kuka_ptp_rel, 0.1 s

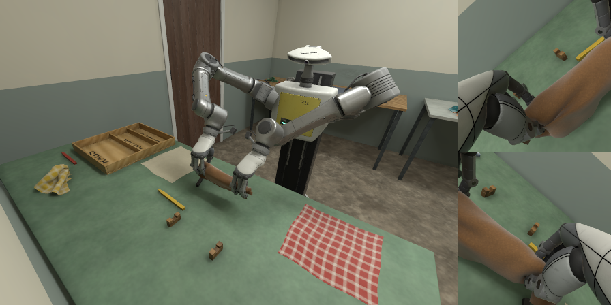R joints 110 54 -113 89 -96 43 -120, 712 -157 920, 0 0 -100, 100 7 0, 3, tips 18 44 133, 24 63 135, 6 62 135, -11 59 132. L joints 113 41 -117 104 64 -45 95, 716 29 920, 0 0 -100, -99 13 0, 6, tips 18 -47 134, 23 -78 134, 1 -59 139, -13 -67 132. Torso joints 605. Base. Camera 1235 317 1410, -72 -49 -50, -58 82 3

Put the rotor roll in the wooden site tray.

R: PTP_REL {A1 0.34, A2 1.14, A3 -0.22, A4 1.69, A5 -0.78, A6 0.07, A7 0.79}
R: GRIP(0.0)
L: PTP_REL {A1 0.23, A2 -0.14, A3 0.32, A4 1.06, A5 -0.44, A6 -0.78, A7 1.16}
L: GRIP(0.3)
